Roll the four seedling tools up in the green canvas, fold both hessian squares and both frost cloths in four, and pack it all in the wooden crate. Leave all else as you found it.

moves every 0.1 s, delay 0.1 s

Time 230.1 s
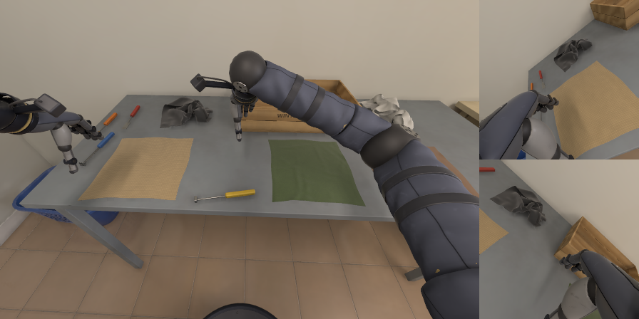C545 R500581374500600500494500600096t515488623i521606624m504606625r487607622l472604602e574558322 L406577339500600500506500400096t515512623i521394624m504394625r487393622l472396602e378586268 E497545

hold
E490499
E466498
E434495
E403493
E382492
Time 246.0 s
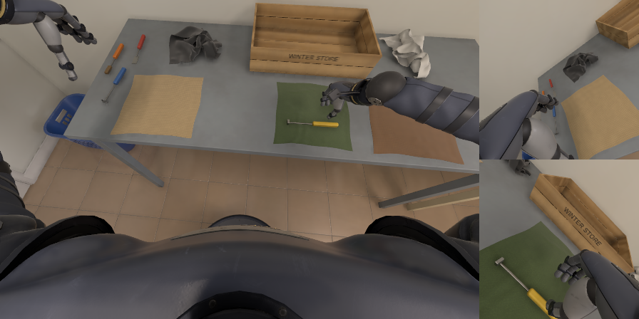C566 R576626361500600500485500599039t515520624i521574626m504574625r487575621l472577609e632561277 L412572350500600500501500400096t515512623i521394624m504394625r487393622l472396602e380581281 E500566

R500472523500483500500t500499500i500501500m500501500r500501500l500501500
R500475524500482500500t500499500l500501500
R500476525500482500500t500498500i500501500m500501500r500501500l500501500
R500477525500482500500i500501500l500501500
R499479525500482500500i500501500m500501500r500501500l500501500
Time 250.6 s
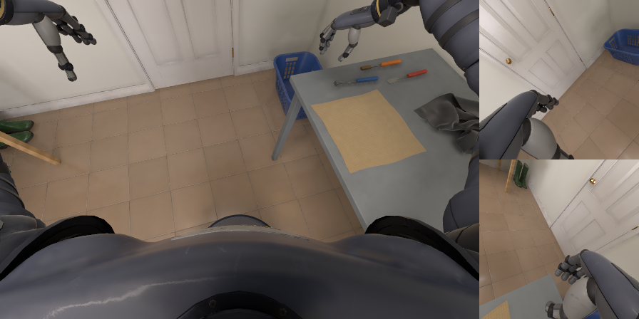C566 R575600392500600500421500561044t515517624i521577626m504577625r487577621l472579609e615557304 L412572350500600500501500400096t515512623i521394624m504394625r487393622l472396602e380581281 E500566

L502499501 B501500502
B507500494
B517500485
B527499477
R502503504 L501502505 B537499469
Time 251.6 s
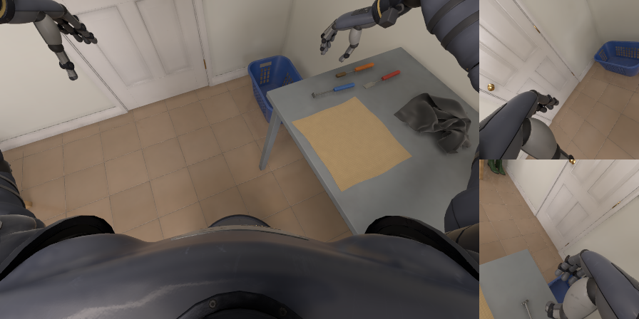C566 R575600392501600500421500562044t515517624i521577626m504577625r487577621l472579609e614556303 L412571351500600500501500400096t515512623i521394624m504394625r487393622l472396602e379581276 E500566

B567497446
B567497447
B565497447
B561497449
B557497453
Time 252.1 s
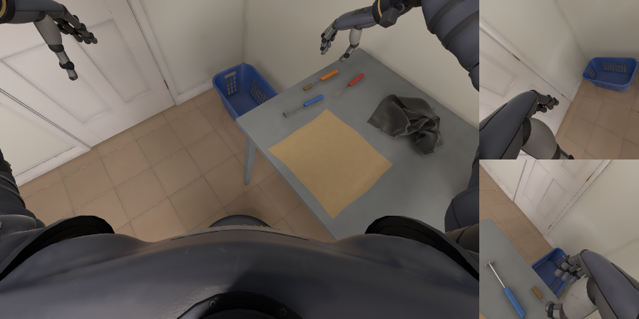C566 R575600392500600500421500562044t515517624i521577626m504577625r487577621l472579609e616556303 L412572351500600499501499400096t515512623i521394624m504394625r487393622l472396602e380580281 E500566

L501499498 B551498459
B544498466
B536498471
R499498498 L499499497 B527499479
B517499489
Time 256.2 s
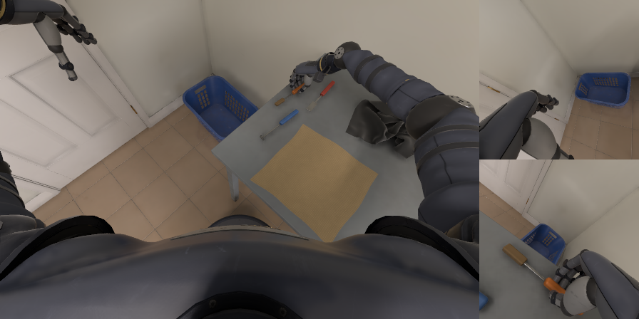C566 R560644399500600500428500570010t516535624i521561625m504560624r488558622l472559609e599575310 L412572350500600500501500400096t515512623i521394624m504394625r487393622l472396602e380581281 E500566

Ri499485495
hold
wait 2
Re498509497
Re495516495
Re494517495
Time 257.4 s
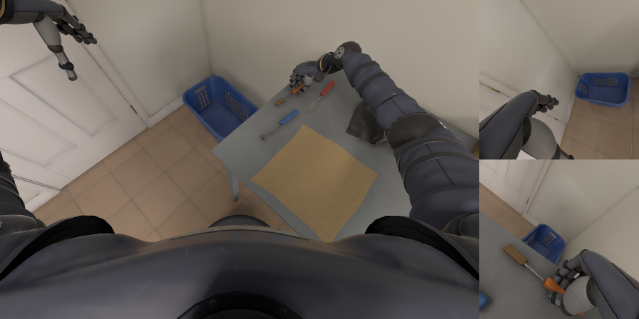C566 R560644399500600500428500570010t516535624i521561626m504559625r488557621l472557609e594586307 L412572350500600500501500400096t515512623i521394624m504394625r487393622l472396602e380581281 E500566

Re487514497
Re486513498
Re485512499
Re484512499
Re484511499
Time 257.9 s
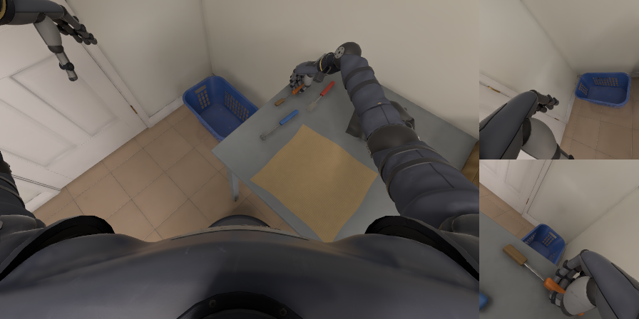C566 R560644399500600500428500570010t516535624i521561626m504560625r487558622l472557609e587594306 L412572350500600500501500400096t515512623i521394624m504394625r487393622l472396602e380581281 E500566

R500492499
R500482498
R502474495e505500497
R502471491
R505473486500501500500
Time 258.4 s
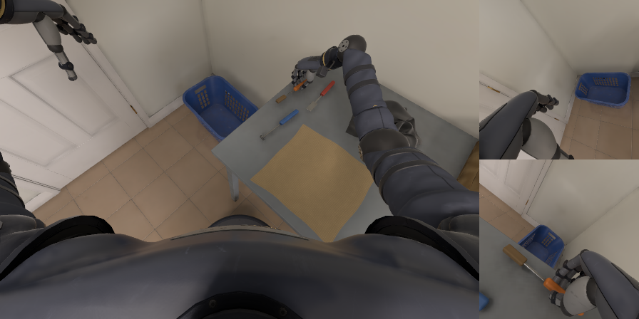C566 R560637397500600500428500570010t516535624i521561626m504560625r487558622l472557609e584596305 L412572350500600500501500400096t515512623i521394624m504394625r487393622l472396602e380581281 E500566

R509478480500502500500
R514483472499503500500t499521491
R518485466499504500500
R521486461500505501500
R523487458500507501500
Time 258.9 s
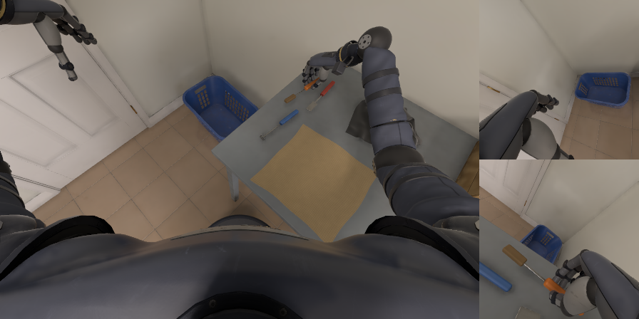C566 R567625382500600501433500574010t516535624i521561626m504560625r487558622l472557609e597602290 L412572350500600500501500400096t515512623i521394624m504394625r487393622l472396602e380581281 E500566

R524489456499507500500
R525491455499507500500
R526492456499507500500
R526492456499507501500e519503458
R526493456499508501500
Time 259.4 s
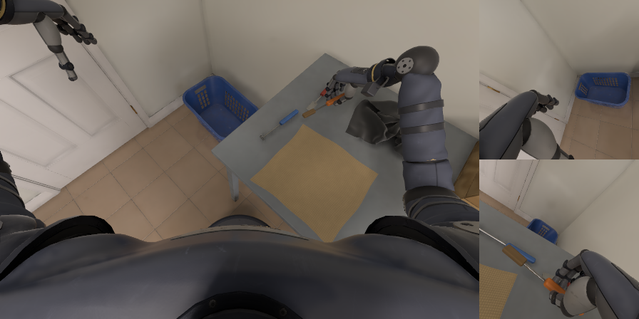C566 R580619361501600501442500582010t516535624i521561626m504560625r487558622l472557609e609605272 L412572350500600500501500400096t515512623i521394624m504394625r487393622l472396602e380581281 E500566

R525495455499508500500
R526495455499507500500
R526495456499507500500e505500454
R526497456499508500500e498503455
R526498456499508500500e493503455
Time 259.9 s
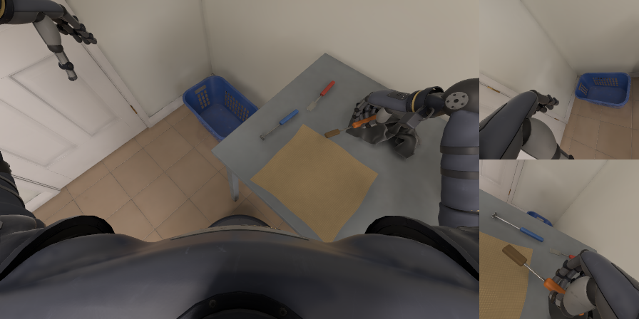C566 R595616333500600501456499590010t516535623i521561626m504560625r487558622l472557609e615606241 L412572350500600500500500400096t515512623i521394624m504394625r487393622l472396602e380581281 E500566

R526498455499508500500e489503456
R526499455499508500500
R526500455499509500500
R526500455500509500500
R526501454499509500500
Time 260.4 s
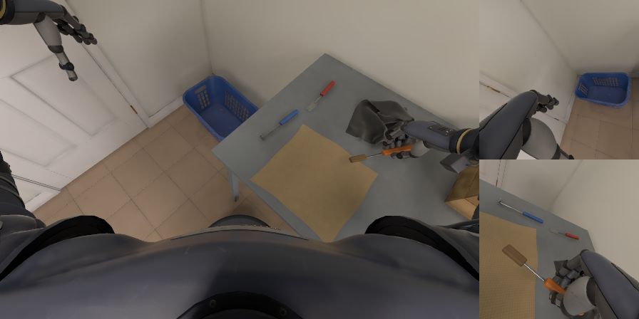C566 R610615309500600501471499596010t516535623i521561626m504560625r487558622l472557609e606607218 L412572350500600500501500400096t515512623i521394624m504394625r487393622l472396602e380581281 E500566

R526501454499509500500t498521492
R526501455499510500500
R526502455499511500500
R527502455500511500500
R526502455500511500500e477499480
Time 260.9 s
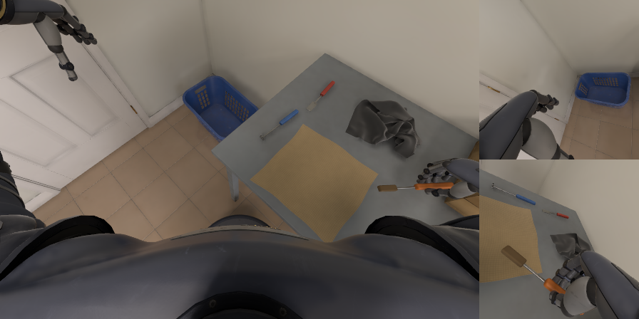C566 R624615284500600500490500600010t515534624i521560625m504560625r487558622l472557609e593607201 L412572350500600500501500400096t515512623i521394624m504394625r487393622l472396602e380581281 E500566

R526501455499511500500e480498483
R526501455499511500500e483496484
R525501455500511500500
R525502455500511500500
R525502455499511500500
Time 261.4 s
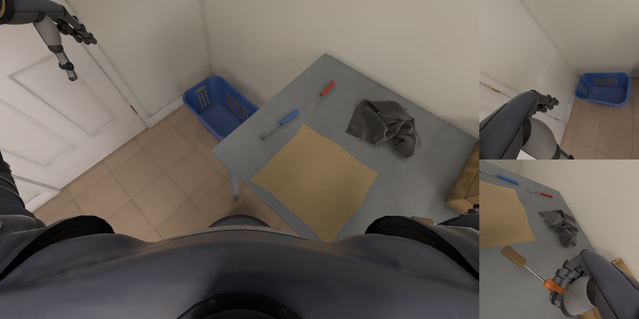C566 R637615261500600501509499600010t515534624i521560625m504560625r487558622l472557609e584605194 L412572350500600500501500400096t515512623i521394624m504394625r487393622l472396602e380581281 E500566

R525502455499512500500
R525501455499511500500
R524501455500511500500
R523502455500511500500
R522503455499510500500
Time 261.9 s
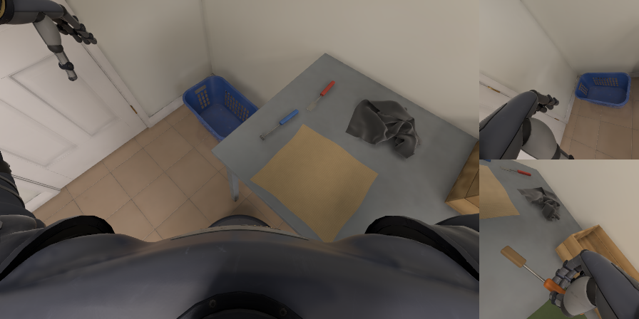C566 R651616236500600501531500595010t515534624i521560625m504560625r487558622l472557609e580601187 L412572350500600500501500400096t515512623i521394624m504394625r487393622l472396602e380581281 E500566

R521502457499509499500e502494495
R520502460500508499500
R517505462499507500500
R515509464499507500500
R514513466500506500500t500521492i500487495m500494497r501496498
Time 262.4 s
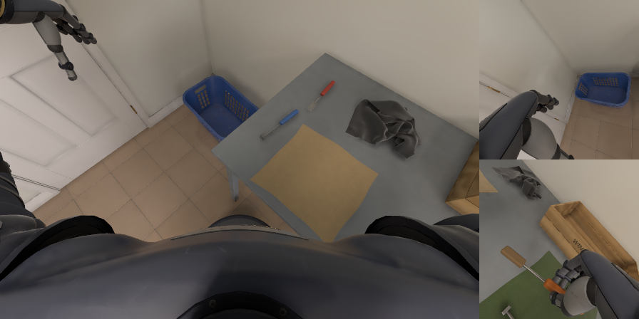C566 R663618210500600500547500588010t515534624i521560625m504560625r487558622l472557609e581596183 L412571350500600500501500400096t515512623i521394624m504394625r487393622l472396602e380580281 E500566

R514516467500505500500
R512517470499505499500
R509517474499504499500
R506515480499503500500
R505511486
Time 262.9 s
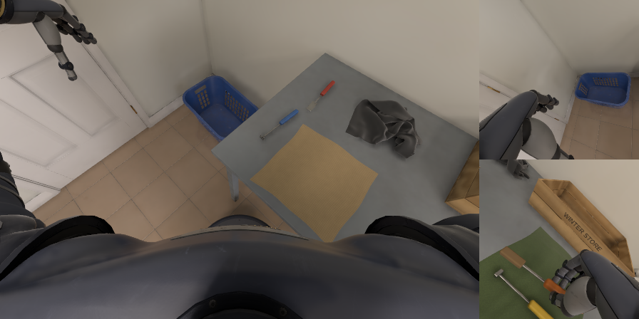C566 R669628194500600500555500583010t515534624i522560625m504559624r488558621l472557609e584594183 L412571350500600500501500400096t515512623i521394624m504394625r487393622l472396602e380580281 E500566

R503506492500501500500
hold
hold
hold
R500504501500501500500
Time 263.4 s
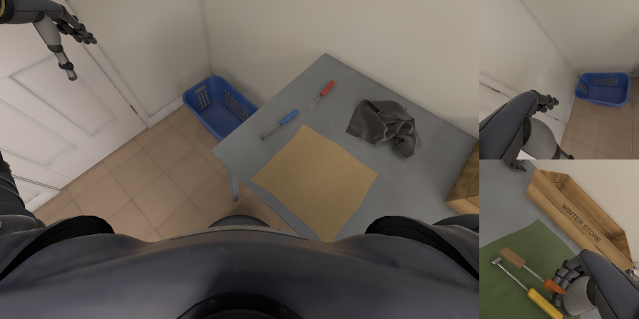C566 R671630191500600500556500583010t515534624i522560625m504559624r488558621l472557609e584594183 L412571350500600500501500400096t515512623i521394624m504394625r487393622l472396602e380580281 E500566

R500509502500502500500
R500513502500502500500
R500515502499503499500
R500515502500503500500
R500513503500503500500
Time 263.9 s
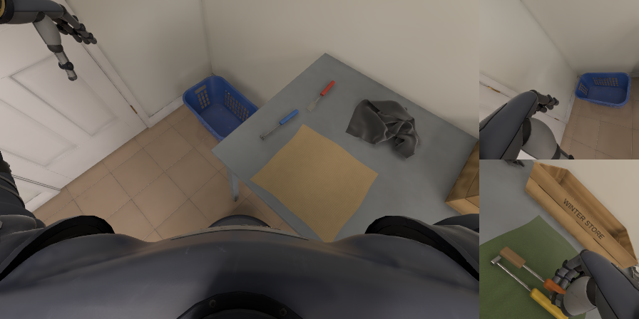C566 R671635192500600500559500581010t515534624i522560625m504559624r488558621l472557609e583597185 L412571350500600500501500400096t515512623i521394624m504394625r487393622l472396602e380580281 E500566

R500511502
R500508501500502500500t501522492r500497499
hold
hold
R500500500
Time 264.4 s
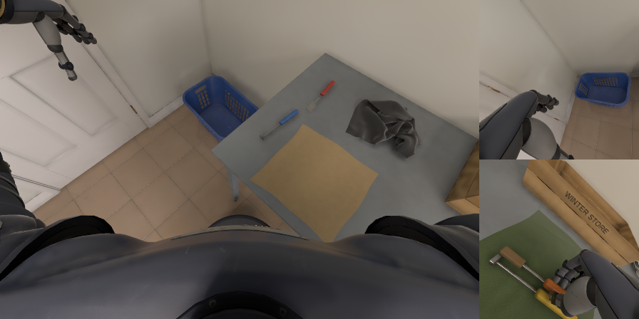C566 R671640193500600500562500578010t515534624i522560625m504559624r488558621l472557609e582599186 L412571350500600500501500400096t515512623i521394624m504394625r487393622l472396602e380580281 E500566

hold
Rt501517494i499491496m500496498
Rt500506498i500497499m500499499r500499500
Rt500499500i500501500m500501500r500501500l500501500
Rt500498500i500502500m500502500r500502500l500503500
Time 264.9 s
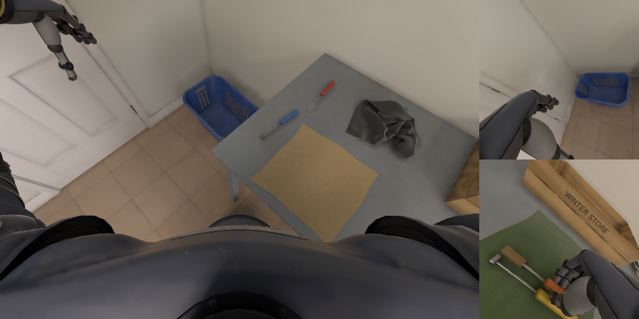C566 R671640193500600500562500578012t516533624i522561625m504560624r487558622l472557609e582599186 L412571350500600500501500400096t515512623i521394624m504394625r487393622l472396602e380580281 E500566

Rt500497500i500503500m500503500r500504500l500504500
Rt500496500i500504500m500504500r500505500l500505500
Rt500494500i500505500m500505501r500508500l500509500
Rm500505501l500509500
Rr500504500
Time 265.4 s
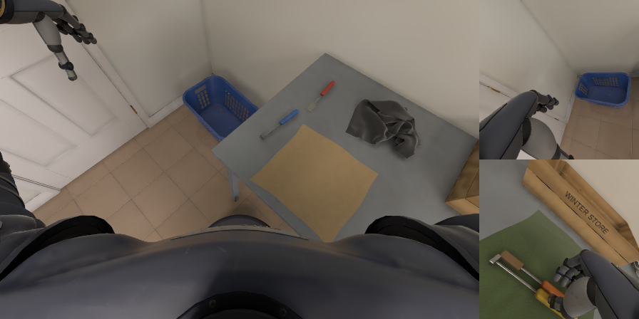C566 R671640193500600500562500578024t515527624i522567625m504566625r487566622l472566609e582599186 L412571350500600500501500400096t515512623i521394624m504394625r487393622l472396602e380580281 E500566

Ri499501500
hold
hold
R500490501500499500500i500501500m500501500r500501500l500501500
R499479502t500499500i500502500m500502500l500502500
R498472505500498500500r500501500
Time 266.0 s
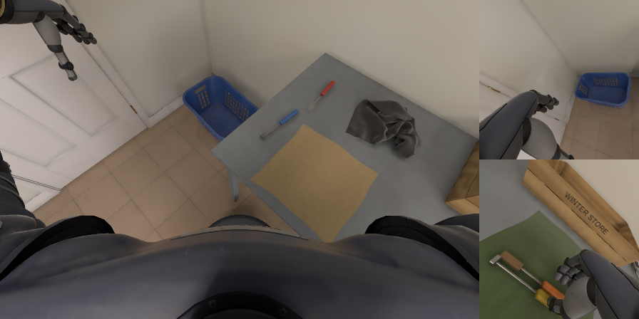C566 R671639193500600500562500578028t515525624i521568625m504568625r487569622l472571609e582598186 L412571350500600500501500400096t515512623i521394624m504394625r487393622l472396602e380580281 E500566

R496469510500496500500t500498500r500501500e502494496
R491469522500493500500r500501500
R486473533500491500500i500501500m500501500r500501500l500501500
R482478540500491501500r500501500
R480481543501490501500t500499500i500501500m500501500r500501500l500501500
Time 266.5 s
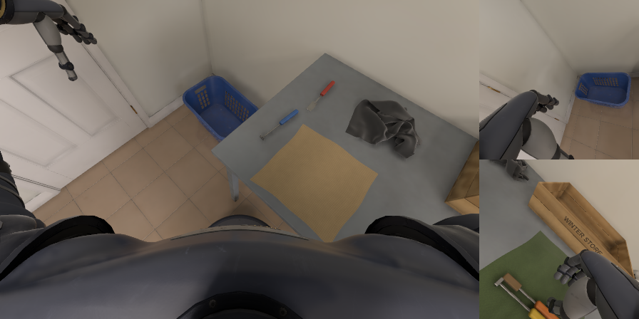C566 R666621205500600499552500585031t515524624i521570625m504570625r487571622l472573609e581596184 L412572350500600500501500400096t515512623i521394624m504394625r487393622l472396602e380581281 E500566

R479485545501490500500
R479489546500490500500t500499500i500501500m500501500r500501500l500501500
R479492546500489501500
R478494546501489501500t500499500r500501500e504508509
R478495546501489500500e505509511
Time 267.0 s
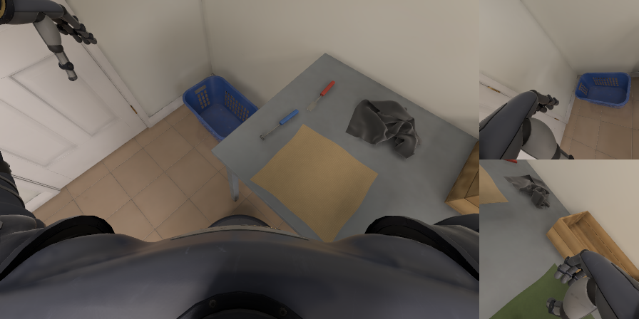C566 R654615230500600499534501594034t515523624i521572625m504572625r487572622l472574609e581600186 L412572350500600500501500400096t515512623i521394624m504394625r487393622l472396602e380581281 E500566

R478495546501489500500l500501500
R477496545500489501500
R476496545500488501500t500499500i500501500m500501500
R476496546501488500500
R477497546501489500500r500501500
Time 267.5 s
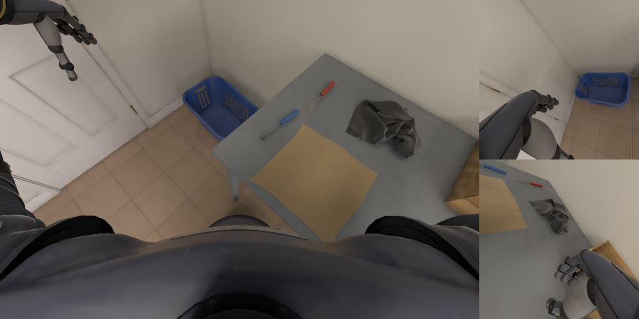C566 R641612255500600499513501599035t515522624i521572625m504572625r487573622l472575609e587603192 L412572350500600500501500400096t515512623i521394624m504394625r487393622l472396602e380581281 E500566

R477497545501489500500
R476497545501488500500
R476497546500489500500e523504522
R477498546500489501500t500499500l501501500
R477498546501489501500
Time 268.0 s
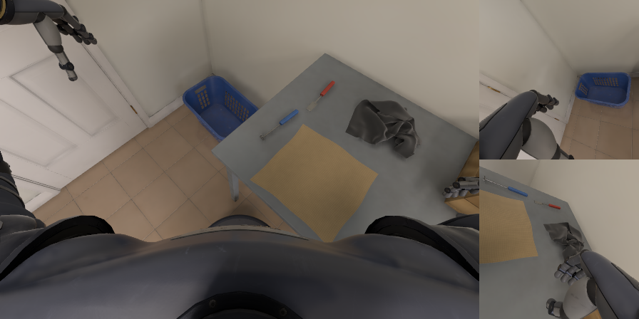C566 R627611281500600499491501600036t515521624i521573625m504573625r487573622l472575609e599604203 L412572350500600500501500400096t515512623i521394624m504394625r487393622l472396602e380581281 E500566

R477498546501489500500l500501500
R478498546501489500500
R479499547501490500500
R480500547500490500500
R481500548501490500500
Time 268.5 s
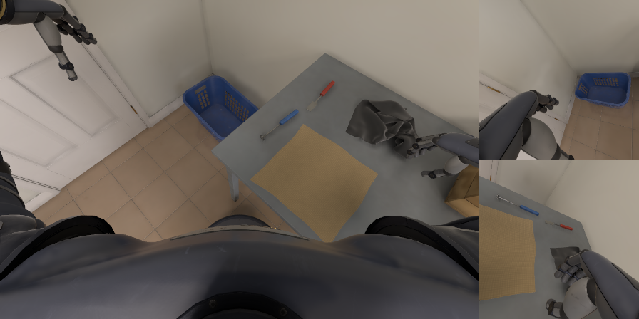C566 R615610307500600499470501595037t515521624i521573625m504573625r487573622l472576609e615601221 L412572350500600500501500400096t515512623i521394624m504394625r487393622l472396602e380581281 E500566

R482500548501490501500
R482501548501490501500
R483502549501490500500e517488545
R484503549501490500500e512489547
R485505550501490501500e506490547
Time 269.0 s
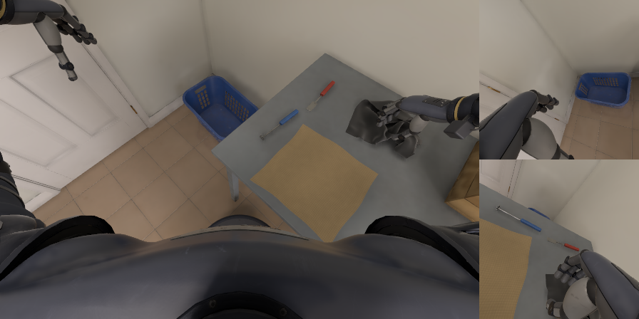C566 R604611334501600499452501588037t515521624i521573625m504573625r487573622l472576609e626593245 L412571350500600500501500400096t515512623i521394624m504394625r487393622l472396602e380580281 E500566

R486506550501490501500e498495549
R486507550502490500500e490501551
R486508550502490500500e484505551
R486509550501491501500
R486510550501491501500
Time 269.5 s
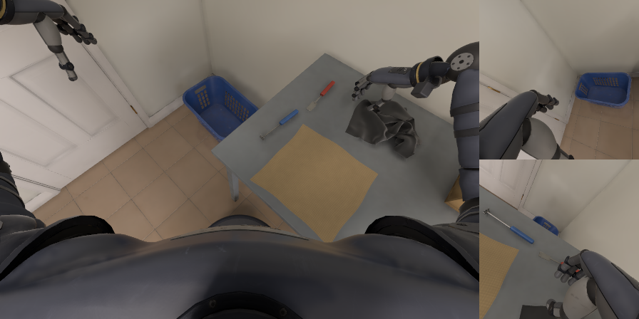C566 R597615361500600499436501577037t515521624i521573625m504573625r487573622l472576609e620592274 L412571350500600500501500400096t515512623i521394624m504394625r487393622l472396602e380580281 E500566

R486512550501491500500
R487514548501492500500
R489515544502494500500
R491517538502495500500
R493523531
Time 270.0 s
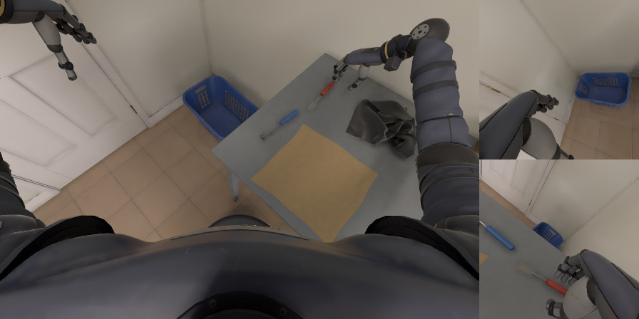C566 R590622386500600499426501567037t515521624i521573625m504573625r487573622l472576609e605588298 L412571350500600500501500400096t515512623i521394624m504394625r487393622l472396602e380580281 E500566

R494528524r500499500l500499500
R496532516t501505500i500497500m500498500
R498533510t500501500i500499500m500499500r500499500
R499528505t501506499i500497499m500498499l500499500
R499521502t500499500i500499500m500499500r500499500
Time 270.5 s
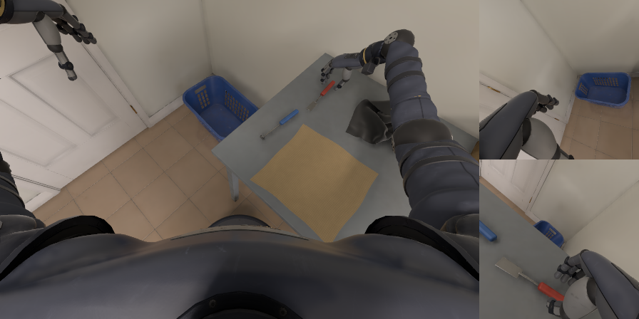C566 R588638396500600500425500566033t515523624i521571625m504571625r487573622l472575609e595587306 L412571350500600500501500400096t515512623i521394624m504394625r487393622l472396602e380580281 E500566

R499514500i500501500m500501500
R500509500m500501501
R500505500
hold
hold
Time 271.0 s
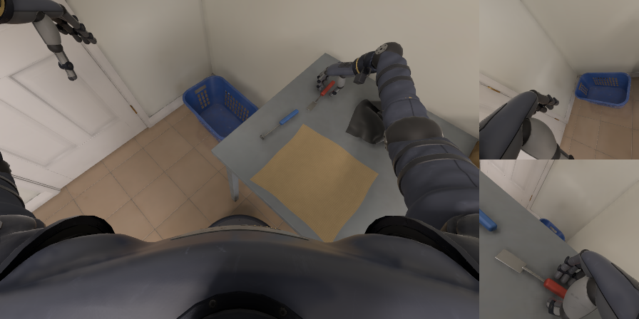C566 R588644397500600500425500566034t515523624i521571625m504572626r487572622l472574609e594587307 L412571350500600500501500400096t515512623i521394624m504394625r487393622l472396602e380580281 E500566

hold
Rt500507500i500493500m500491499r500491500l500491500
Rt500511500i500489500m500487499r500488500l500488500
Rt500510500i500489500r500492500l501489500
Rt500503500i500496500m500495500r500495500
Rt500498500m501500500r500496500l500496500
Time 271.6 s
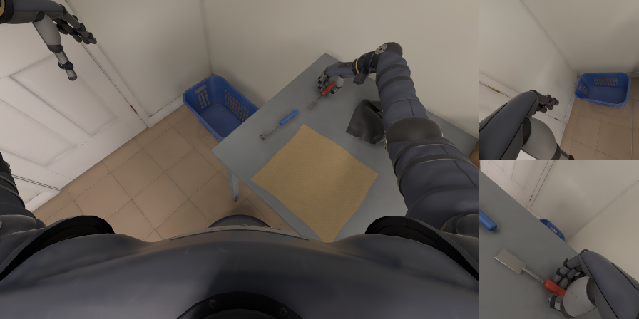C566 R588644397500600500425500566014t515531624i521561625m504561625r487561622l472563609e594587307 L412571350500600500501500400096t515512623i521394624m504394625r487393622l472396602e380580281 E500566

Rt501507498i500497499m500498499r500495500l500497500
Rt502517494i500491497m500496498
Rt502523491i499488495m500494497r501495498
hold
Ri499486495m501493497r501495498l500498500
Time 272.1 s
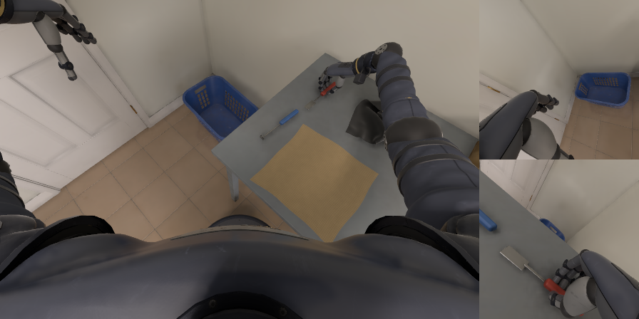C566 R588644397500600500425500566010t516534623i521561625m504559624r488557622l473559609e594587307 L412571350500600500501500400096t515512623i521394624m504394625r487393622l472396602e380580281 E500566

Rt501520493r500497499
hold
Rt500520492m500494498r500497499
R500494499
R500484498
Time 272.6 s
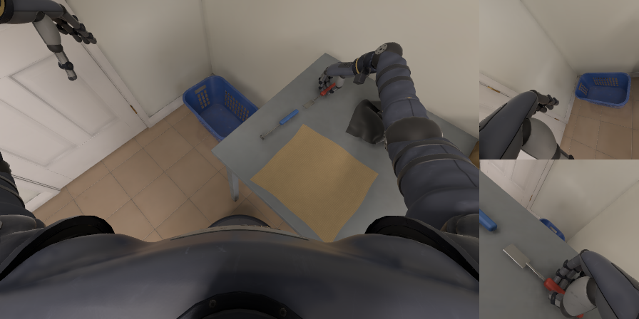C566 R588644397500600500425500566010t517534623i520560625m504558625r487556622l472557609e594587306 L412571350500600500501500400096t515512623i521394624m504394625r487393622l472396602e380580281 E500566

R501475495
R501469492500501500500
R502470487500503500500
R504475481499504500500
R507479473499504501500
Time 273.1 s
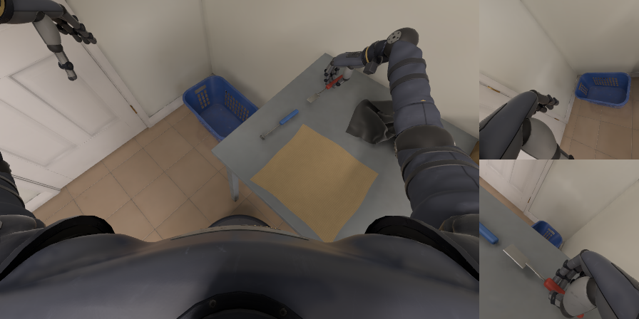C566 R589629392501600500427500568010t517534623i520561625m504558625r487556622l472557609e603590299 L412571350500600500501500400096t515512623i521394624m504394625r487393622l472396602e380580281 E500566

R510481464500506501500t499520493
R512483457500507500500
R513485454500508500500
R514487452499509501500
R515489452499509501500
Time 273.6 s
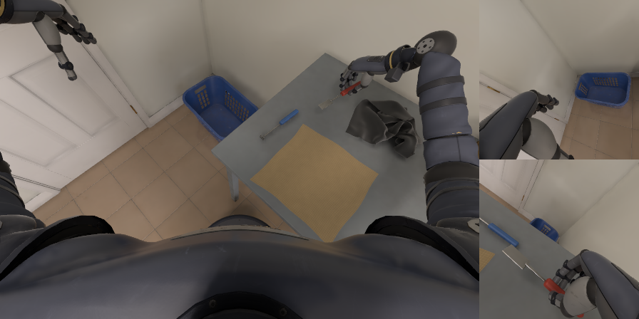C566 R594620373501600501435500576010t516534624i520560625m504558625r487556622l472557609e615594280 L412571350500600500501500400096t515512623i521394624m504394625r487393622l472396602e380580281 E500566

R516490452499509501500
R516491452499509501500t499521492
R516492451500508500500
R517493451500508500500
R517494451499509500500e497504451
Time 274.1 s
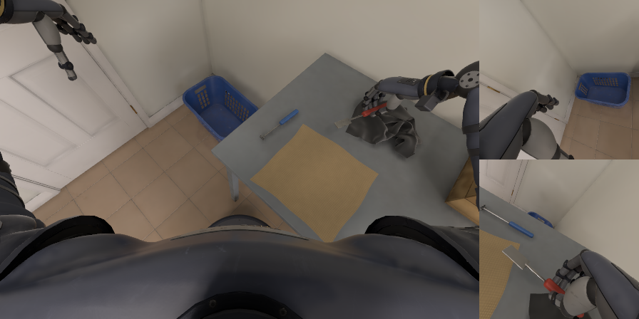C566 R604614343500600501450499587010t516534624i520560625m504558625r487556622l472557609e628590245 L412571350500600500500500400096t515512623i521394624m504394625r487393622l472396602e380580281 E500566

R518496452499510500500
R519497452499510500500
R519498451499509500500
R520499451499510500500
R521500451499510500500
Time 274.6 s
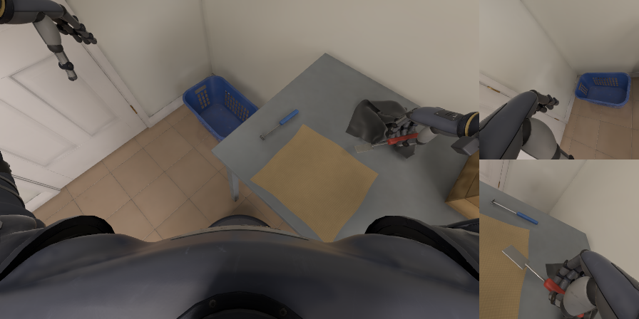C566 R613612316500600501467499594010t516534624i520560625m504558625r487556622l472557609e618597220 L412571350500600500501500400096t515512623i521394624m504394625r487393622l472396602e380581281 E500566

R521501452499510500500
R522502452499511501500
R523502452499511501500t498521492
R524502453499511500500
R524502453499512500500
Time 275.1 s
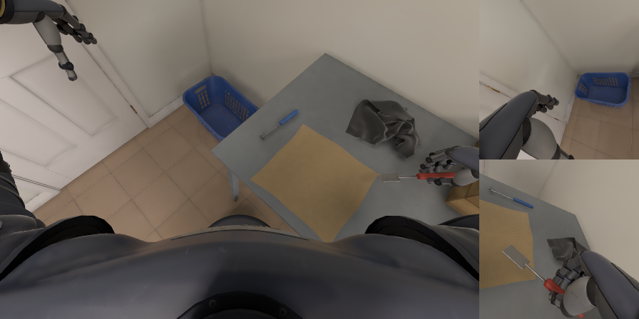C566 R624612292500600501484499599010t516534624i520560625m504558625r487556622l472557609e605600204 L412571350500600500501500400096t515512623i521394624m504394625r487393622l472396602e380580281 E500566

R524501452499512500500
R524501452499512500500
R524502453500512500500
R524502454500512500500
R524502454499512500500
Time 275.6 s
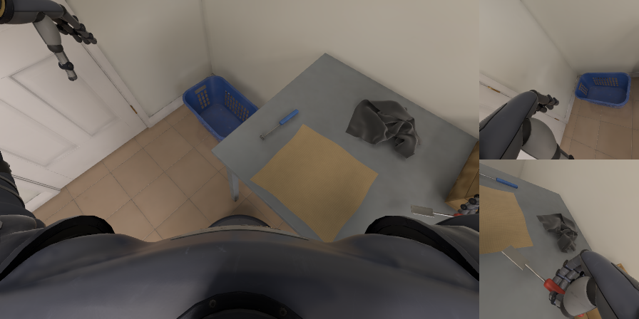C566 R637613266500600501507499600010t515534624i520560625m504558625r487556622l472557609e590600191 L412571350500600500501500400096t515512623i521394624m504394625r487393622l472396602e380580281 E500566

R523502454499512500500
R523501454500512500500
R523501454500512500500
R522502453499512500500e492502499
R521502454499512500500e496508505
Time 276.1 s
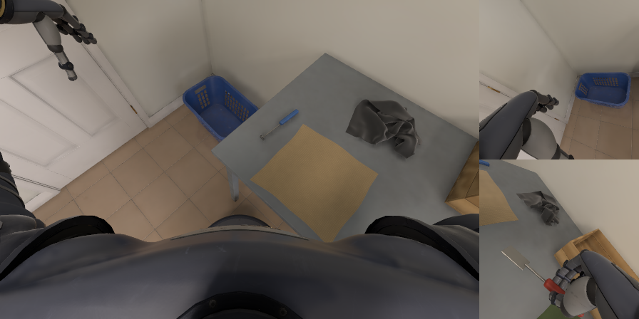C566 R650613240500600501530499595010t515534624i520560625m504558625r487556622l472557609e582597184 L412571350500600500501500400096t515512623i521394624m504394625r487393622l472396602e380580281 E500566

R520503455499511500500e497502501
R518503457499509500500
R515503459500508499500
R513506461500508499500e500500499
R512510463499507500500e503506506
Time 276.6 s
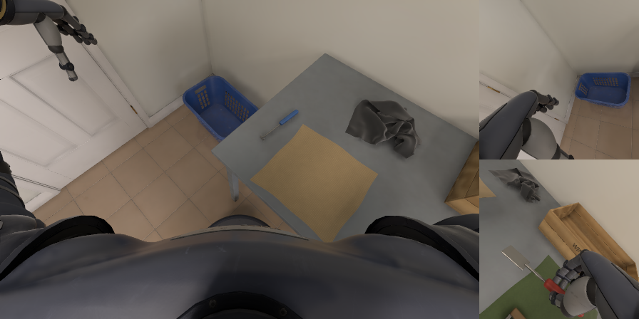C566 R661615216500600501548499588010t515534624i520560625m504558625r487556622l472557609e580597184 L412572350500600500501500400096t515512623i521394624m504394625r487393622l472396602e380581281 E500566

R511515466499506500500e503505505
R510519467499506500500
R508521469500505500500
R506520473500504500500
R504516479499504499500
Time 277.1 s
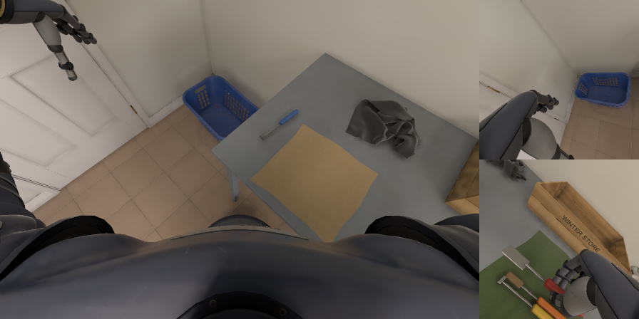C566 R667625195499600501559500581010t515534624i520560625m504558625r487556622l472557609e581598185 L412571350500600500501500400096t515512623i521394624m504394625r487393622l472396602e380580281 E500566

R503512485
R501508491499501500500
hold
hold
R500500500
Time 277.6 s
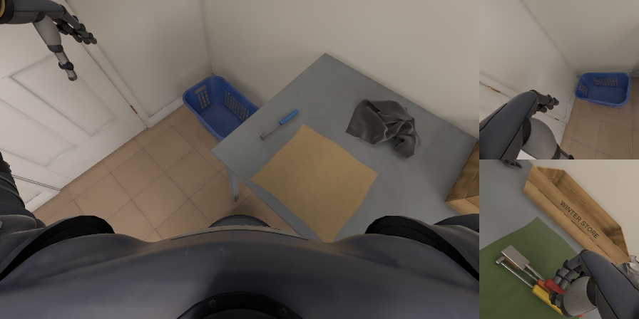C566 R668630189500600500561500579010t515534624i520560625m504558625r487556622l472557609e581598185 L412571350500600500501500400096t515512623i521394624m504394625r487393622l472396602e380580281 E500566

hold
R500502500t497521492
R500505500
R500510501500499500500
R500514501
R500515501500499500500
